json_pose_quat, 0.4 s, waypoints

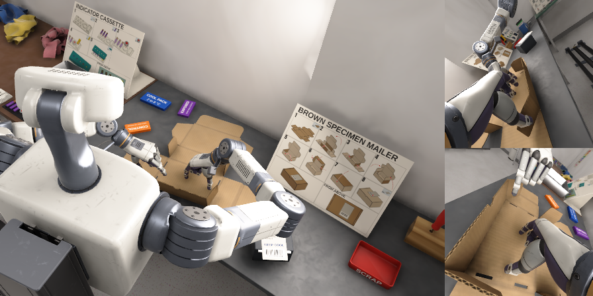R 506 -38 16, -12 2 -99, 9 100 0, 57, tips 16 -4 124, 16 93 126, 6 44 71, -10 40 63, -21 39 57. L 435 104 70, 6 -30 -95, -7 95 -31, 57, tips 16 3 124, 15 -94 125, 6 -44 75, -10 -40 66, -21 -39 60. Base. Camera -289 -400 1134, 64 23 -73, 39 -92 6
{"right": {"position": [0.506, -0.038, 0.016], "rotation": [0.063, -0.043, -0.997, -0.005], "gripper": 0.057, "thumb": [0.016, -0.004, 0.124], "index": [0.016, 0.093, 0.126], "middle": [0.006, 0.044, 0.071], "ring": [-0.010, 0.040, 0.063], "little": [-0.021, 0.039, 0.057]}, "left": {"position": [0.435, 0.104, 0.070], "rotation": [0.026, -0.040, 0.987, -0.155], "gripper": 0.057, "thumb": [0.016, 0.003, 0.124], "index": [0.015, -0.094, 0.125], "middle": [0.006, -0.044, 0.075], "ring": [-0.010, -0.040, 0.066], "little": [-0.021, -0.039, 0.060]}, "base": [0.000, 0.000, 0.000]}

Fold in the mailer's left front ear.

{"right": {"position": [0.505, -0.041, 0.000], "rotation": [0.068, -0.043, -0.997, -0.001], "gripper": 0.042, "thumb": [0.015, 0.005, 0.125], "index": [0.015, 0.090, 0.127], "middle": [0.006, 0.044, 0.068], "ring": [-0.010, 0.041, 0.060], "little": [-0.021, 0.040, 0.055]}, "left": {"position": [0.450, 0.049, 0.075], "rotation": [-0.050, -0.019, 0.986, -0.156], "gripper": 0.053, "thumb": [0.014, 0.000, 0.125], "middle": [0.006, -0.044, 0.074], "little": [-0.021, -0.040, 0.060]}}
